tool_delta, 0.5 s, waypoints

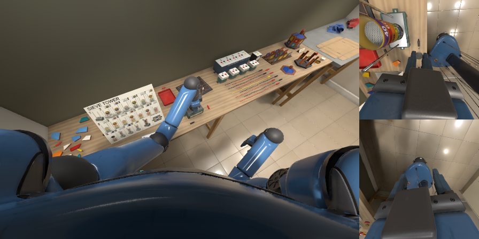R 429 741 199, 0 100 0, 73 0 -68, 69. L 97 638 432, 17 98 4, 23 0 -97, 18. Base. Camera 839, 0 88 48, 100 0 0

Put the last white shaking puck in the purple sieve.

R500500500500500500500 L560474482496481547482 B500500500
